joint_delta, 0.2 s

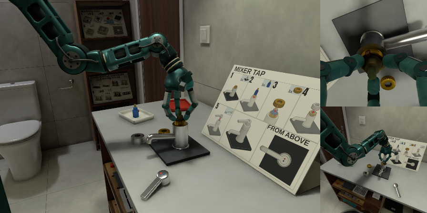R joints 38 21 82 -22 -70 -146, 434 -322 950, 0 0 -100, -33 94 0, 31, tips 0 -24 152, 20 12 153, -20 12 152. Torso joints 824. Camera -126 -830 1229, 65 70 -31, 72 -69 -4

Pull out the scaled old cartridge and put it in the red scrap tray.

R500500500500500500502t500499500i501501501m499501500
